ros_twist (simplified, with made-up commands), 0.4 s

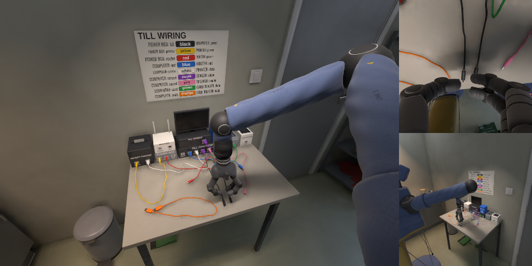R 567 -283 864, -14 -6 -99, -13 -99 7, 16, tips 0 -20 159, 15 19 160, -15 19 160. Base. Head -17 32. Camera 141 -34 1501, 81 -24 -54, -29 -96 0

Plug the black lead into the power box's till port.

twist: {linear: {x: 0.006, y: 0.004, z: -0.105}, angular: {x: -0.16, y: -0.17, z: -0.05}}
gripper: {position: 0.016}
thumb: {thumb_x: 0.000, thumb_y: 0.000, thumb_z: 0.000}
index: {index_x: 0.000, index_y: 0.000, index_z: 0.000}
middle: {middle_x: 0.000, middle_y: 0.000, middle_z: 0.000}
cmd_vel: {linear: {x: 0.000, y: 0.000}, angular: {z: -0.002}}
head: {pan: 0.00, tilt: 0.00}
